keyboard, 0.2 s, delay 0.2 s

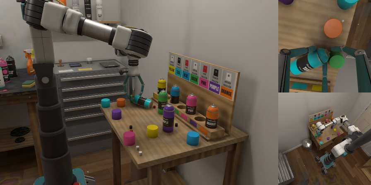R -32 471 1240, 0 100 0, -3 0 100, 54, tips 0 -34 200, 26 15 199, -31 19 200. Base. Camera 1364, 0 33 94, 100 -1 0

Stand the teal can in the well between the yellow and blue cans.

> d1 r8 x32 thumb 0 11 -2 index -14 -8 -4 middle 14 -8 -4
